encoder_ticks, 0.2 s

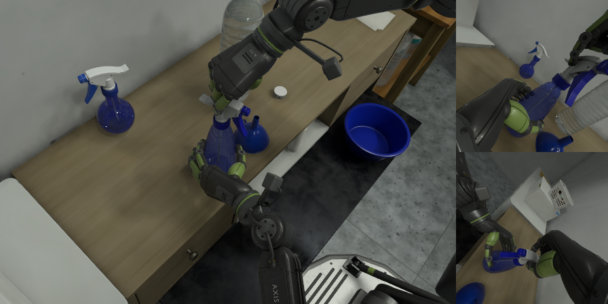R joints 101 8 -95 73 102 -49 -25, 545 112 214, 25 -2 -97, 11 99 1, 1, tips 12 39 124, 17 65 124, 7 45 63, -10 43 56, -22 42 51. L joints 13 36 -38 112 -20 -35 139, 538 119 80, 60 -75 -26, -78 -62 0, 60, tips 16 -12 125, 21 -86 126, 4 -88 126, -12 -89 122, -27 -85 109. Torso joints 342. Camera 270 489 762, 31 -46 -83, -74 -67 9
3192,2142,962,2879,3207,1485,1766,1,12,39,124,17,65,124,7,45,63,-10,43,56,-22,42,51,2194,2454,1619,3319,1815,1645,3626,60,16,-12,125,21,-86,126,4,-88,126,-12,-89,122,-27,-85,109,342

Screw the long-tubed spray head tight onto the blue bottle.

3223,2130,921,2886,3188,1499,1890,0,22,73,106,21,34,111,7,45,63,-10,44,56,-21,42,51,2191,2453,1619,3319,1810,1641,3625,45,12,-31,122,21,-76,126,4,-82,125,-12,-84,121,-27,-85,109,342
